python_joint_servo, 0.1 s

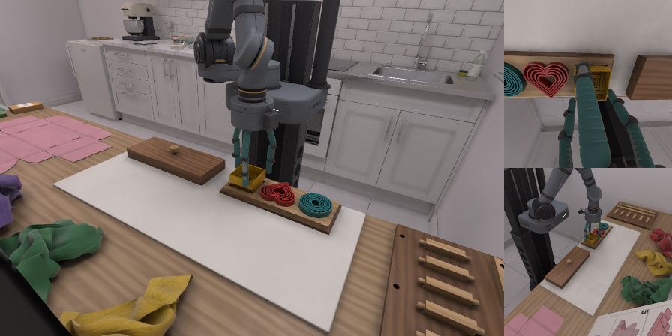R joints 34 -87 27 130 -2 27 -3, 353 142 64, -3 1 -100, 70 -71 -3, 86. Torso joints 745. Camera 901 440 437, -76 -41 -50, -49 87 4
arm.servo_j([0.596, -1.519, 0.479, 2.269, -0.040, 0.470, -0.051])
arm.gripper.move(0.086)
torso.move(0.745)

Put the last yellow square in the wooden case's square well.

arm.servo_j([0.600, -1.525, 0.496, 2.272, -0.031, 0.446, -0.047])
arm.gripper.move(0.082)
